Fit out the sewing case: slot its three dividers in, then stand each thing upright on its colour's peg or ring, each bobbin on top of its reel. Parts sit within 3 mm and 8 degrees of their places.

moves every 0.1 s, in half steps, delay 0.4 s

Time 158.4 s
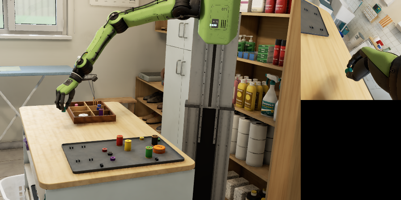C514 R401620674483598506445496417012t515532624i524560625m506559625r490542556e459520723

R497504631505530489500
R507506631504528491500
R517506631502528490500
R526506629502530490500
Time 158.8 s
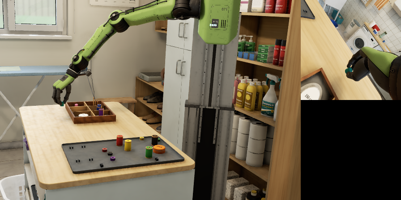C514 R393621702493599513430504429012t514532624i524559625m506559625r490543556e460519727

R532504622502530490500
R530508595501530494500
R522512565500532500500
R511516531501532506500
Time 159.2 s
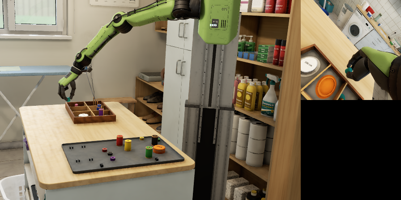C514 R396622730504599515417512446012t514532624i524559625m506559625r490543556e464521735

R506520510502532511500
R502520498503532515500
R502518498502530517500
R502516498502528519500
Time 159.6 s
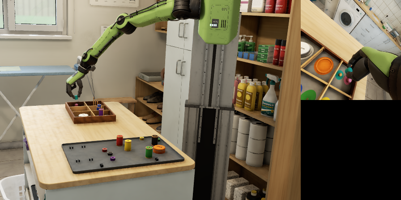C514 R401625749510599513407514467012t514532624i524559625m506559625r490543556e468523742

R504516499502524517500
R504522499502512511500
R502528498501500504500
R500520500
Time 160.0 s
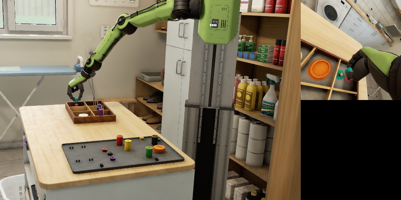C514 R401629749502599513401504490012t514532624i524559625m506559625r490543556e469523743

hold
hold
hold
hold
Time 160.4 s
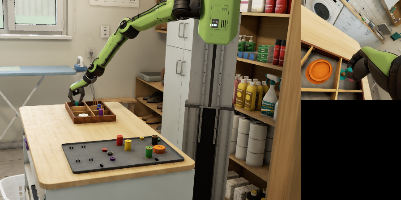C514 R401634749496599514400497497012t514532624i524559625m506559625r490543556e472528744

R500482498500500498500
R498466498501496494500
R498468500499484485500
R498476502497472479500
R496472501496458474500
R498464500495446476500
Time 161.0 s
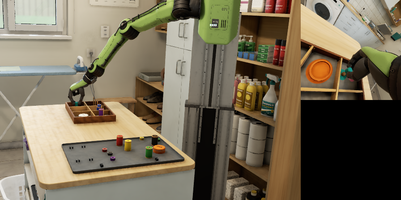C514 R401633749497599514400497497012t514532624i524559625m506559625r490543556e472528744

R502470500495438485500
R509482498497432495500
R513496499496430507500
R515506499495440515500
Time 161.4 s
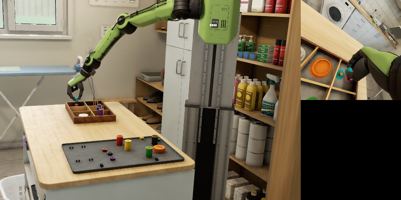C514 R401627749508599513403511477012t514532624i524559625m506559625r490543556e469522742

R506508499496482507500
R496504499503526495500
R494502499505548489500
R498504498504552491500
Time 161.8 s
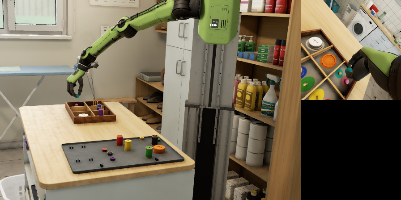C514 R402622749505599515427514434012t514532624i524559625m506559625r490543556e470529741

R502510500503550497500
R504514501502546502500
R504518501502540509500
R502520498502536511500
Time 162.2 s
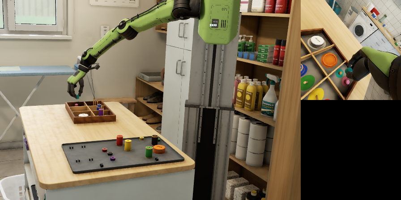C514 R402623749507599515422514439012t514532624i524559625m506559625r490543556e470528741

R502518498501534515500
R502516500502532517500
R504514501504530517500
R504512499504526517500
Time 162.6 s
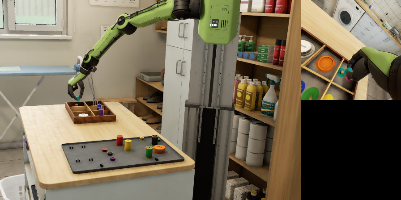C514 R403626749511599513406514470012t514532624i524559625m506559625r490543556e469523743

R502518498501516513500
R502524498500506508500
R500518500
hold
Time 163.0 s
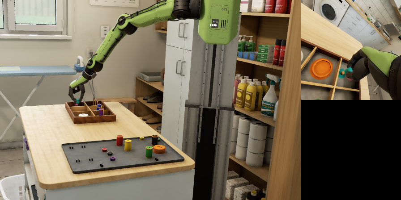C514 R403630749502599513400503494012t514532624i524559625m506559625r490543556e470523744

R500500500
hold
hold
hold
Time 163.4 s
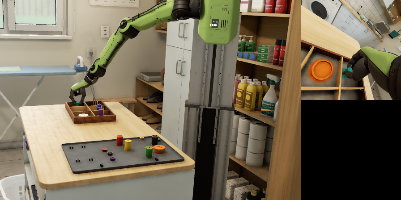C514 R403634749496599513400496501012t514532624i524559625m506559625r490543556e472528744

R502504500
R504508499
R502510498500498500500
R500508500
R500510500500498500500
R500514500500498500500
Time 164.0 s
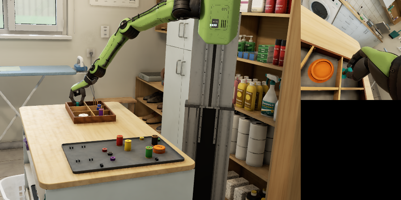C514 R403635749496599513400496501012t514532624i524559625m506559625r490543556e472529744

R500516500500496500500
R500514500
R500508498
hold
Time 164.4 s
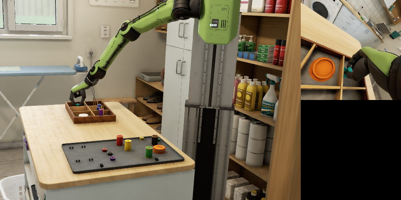C514 R403637749496599513400496500012t514532624i524559625m506559625r490543556e474532744

hold
Rt500505499i499497499
Rt500502500i500499500m500499500
Rt500499500i500501500m500501500
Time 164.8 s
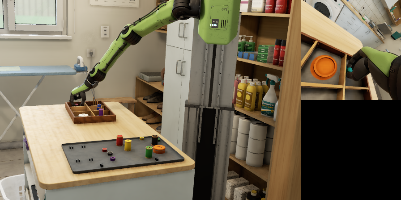C514 R403640749496599513400496498012t514532624i524559625m506559625r490543556e475536743

R500496500t500498500i500502500m500502500
R500482500500496498500t500497500i500504500m500504500
R500468500501494494500t500496500i500505500m500505500
R500456500501486488500t501489500i500513500m500513500r500498504
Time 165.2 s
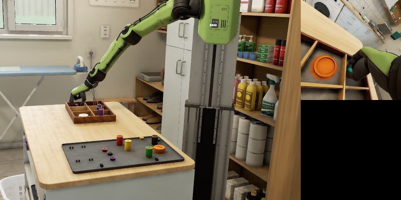C514 R403640749496599513400496498013t514532624i524559625m506559625r490543556e475536743

R498452500498478481500m500512500r500497506
R496454499498462475500r500497507
R495460493496450474500r500499506
R484472453495454487500
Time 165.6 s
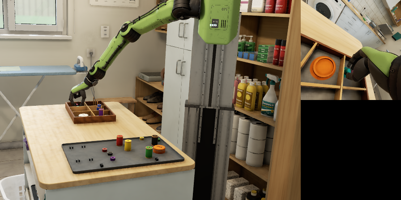C514 R403636749497599514400498496020t514529624i524563625m506563626r490543556e473531744

R474486408496464499500
R470494380496470507500r500501501
R472494373498474510500
R480494372497474512500r500500501
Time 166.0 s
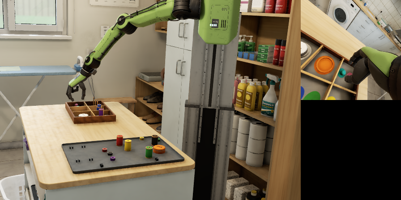C514 R403627748510599513406514470040t515519624i524574625m506575626r490540563e469523742

R488494374495474511500
R498494374493476511500
R506494372493476511500
R519496373493476511500
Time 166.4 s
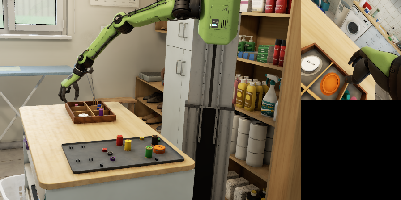C514 R397624725504599513416510447041t515519624i524574625m506575626r490540566e464521735

R528496375491478510500
R540500378490480510500
R549500382490482510500
R558500388490484508500
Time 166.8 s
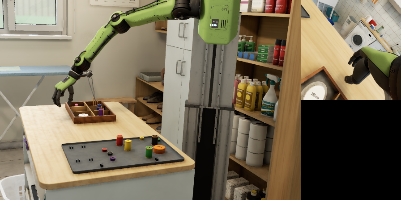C514 R396623698494599509426501432041t515519624i524574625m506575626r490540566e461521728

R566500390488486508500
R573502396488488506500
R578502399488490506500
R584504402488492506500
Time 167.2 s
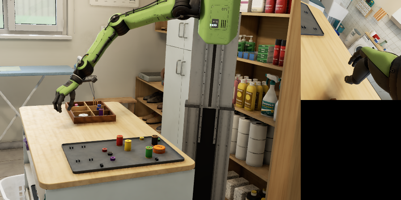C514 R404623671485599501438492422041t515519624i524574625m506575626r490540566e461524725

R589504405491494504500
R592504410491496502500
R596504413
R599504416497498497500
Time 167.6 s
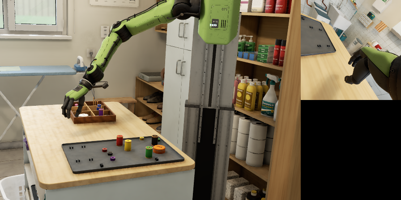C514 R419623648481598491446482418041t515519624i524574625m506575626r490540566e465533724

R601504418497496495500
R602504423499494494500
R605506427501494494500
R610508433504492493500
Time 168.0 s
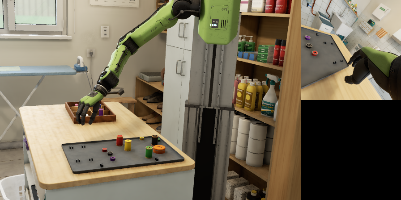C514 R439624628479597485449476417041t515519624i524574625m506575626r490540566e475551721

R613510437506490491500
R616510442509488490500
R618514449511486488500
R614514458513484489500
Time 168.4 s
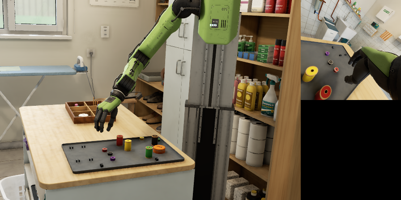C514 R462625611483597484451478416041t515519624i524574625m506575626r490540566e490567711

R604514466510484490500
R583510476508488492500
R559506485506492493500
R530502494503496497500
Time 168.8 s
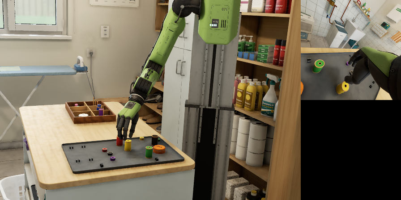C514 R486627599491599489457487411041t515519624i524574625m506575626r490540566e508577699

R511500498
hold
hold
R500500500500500500500
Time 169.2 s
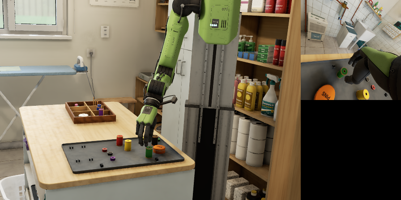C514 R504629594498600496465495406041t515519624i524574625m506575626r490540566e520580692

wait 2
R498516498
R498530498
R498532498
R500528500502500500500
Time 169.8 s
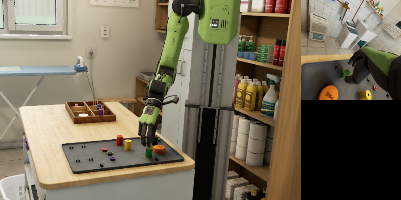C514 R506629594498600496466496406041t515519624i524574625m506575626r490540566e521580692

R500516500
R500504500500500500500
hold
hold
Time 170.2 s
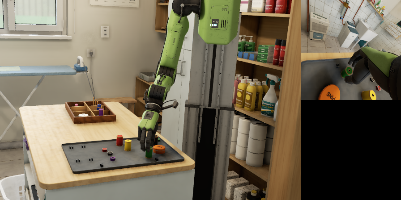C514 R505635593499600496466496406041t515519624i524574625m506575626r490540566e522580691

Rt500505500i500495500m500494500
hold
Rt500505500i500495500m500494500
Rt500504500i500495500m500494500
Rt500504500i500495500m500494500
Rt500504500i500495500m500494500
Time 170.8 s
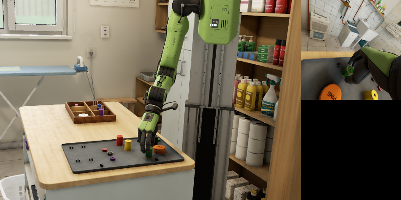C514 R505636593499600497466497406039t515519624i524574625m506574626r490540566e522580691

Rt500504500i500495500m500494500
Rt500501500i500495500m500494500
Ri500499500m500499499
Rt501506498i499498499m500498498r500500499
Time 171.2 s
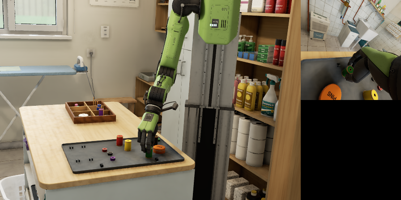C514 R505636593499600497466497406026t515525624i524567625m506566626r490540566e522580691

Rt501512497i499497499m500497498r500500497
Rt501513497i499495498m500495498
R500492500r500500497
R500474500i499493498m500494498r500500497
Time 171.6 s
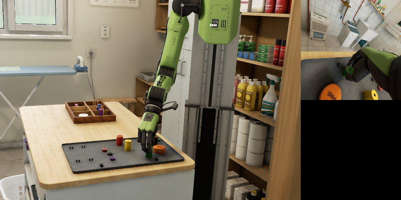C514 R505636593499600497466497406022t515525625i524563626m506561626r490540566e522580691

R500448500498502502500
R500422500r500500497
R502420500500502502500
R502436500500502500500i499494498m500495498r500501497
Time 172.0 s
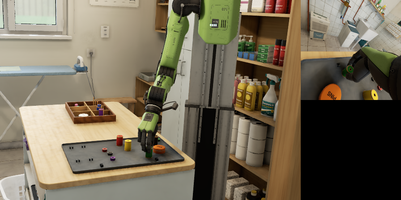C514 R505635593499600497466497406019t515528624i524564625m506561625r490540563e522580691

R500462500500502500500
R500484498
Rr500501498
hold
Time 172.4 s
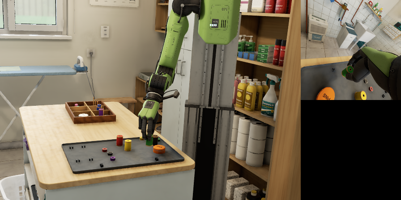C514 R505621593498600496465495407019t515528624i524563625m506561625r490540560e520580692

hold
Rr500501499 B496500499
B486500498
B471500496
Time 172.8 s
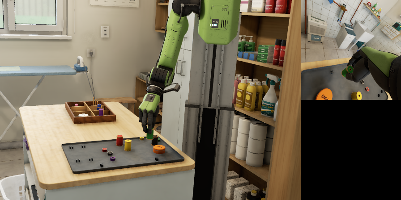C514 R505616593498600496464495407019t515528624i524563625m506561625r490542557e519580691

B458500494
B448500492
B442501492
B441501492
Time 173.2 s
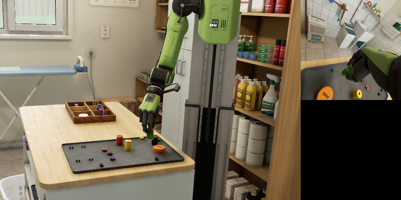C514 R506617596498600496464496407019t515528624i524563625m506561625r490543556e520580693

B446501494
B454500496
R501502494500500500500 B465500497
R499502494 B479500497
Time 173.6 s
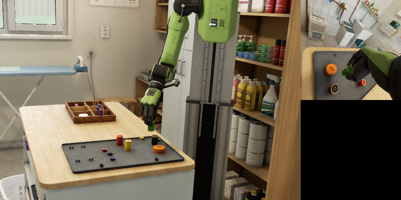C514 R506616622498600496462495408019t515528624i524563625m506561625r490543556e522580716

B493500496
B501500491
B503500481
B503500469
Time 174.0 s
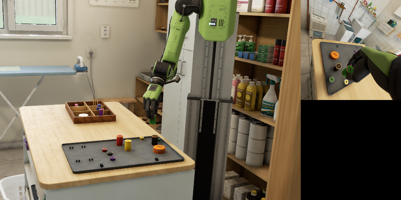C514 R508616641498600495461495408019t515528624i524563625m506561625r490543556e525580737

R501498506 B503500457
B503500446
R499500504 B504500438
B505500432
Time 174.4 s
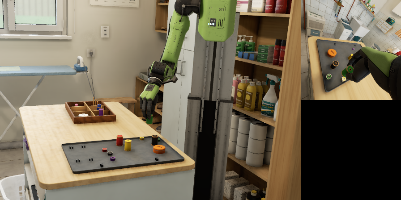C514 R503617643497600496457495410019t515528624i524563625m506561625r490543556e525580740

R498500498 B505500427
B505500423
B505500421
B506500422
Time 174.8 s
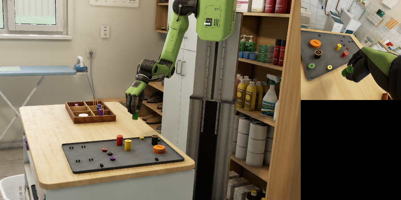C514 R485616659497600496442495418019t515528624i524563625m506561625r490543556e523580749

B505500425
B505500430
R500500500 B504500436
B504500443
